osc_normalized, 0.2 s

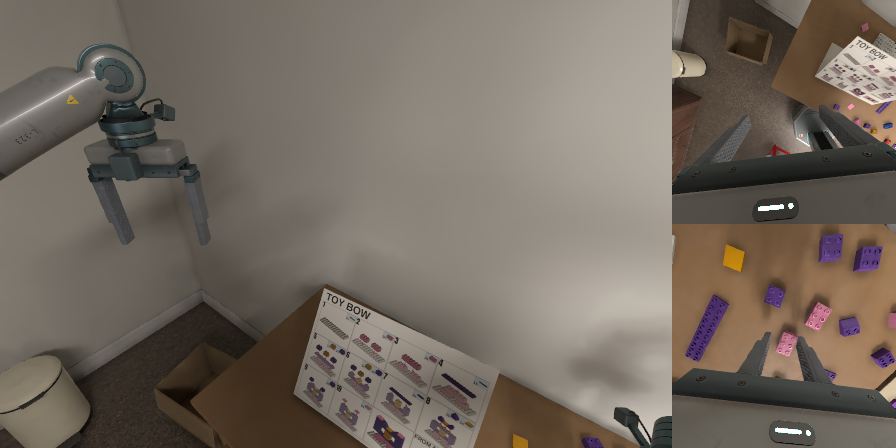R 366 -495 812, 0 0 -100, -26 -97 0, 48. L 598 311 1279, 0 0 -100, 0 -100 0, 128. Base. Camera 145 0 1569, 86 2 -50, 2 -100 0

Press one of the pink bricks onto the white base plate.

[-0.005, -0.003, -0.009, 0.000, 0.000, 0.000, 0.25, 0.000, 0.000, 0.000, 0.000, 0.000, 0.000, -1.00, 0.000, 0.000, 0.000]
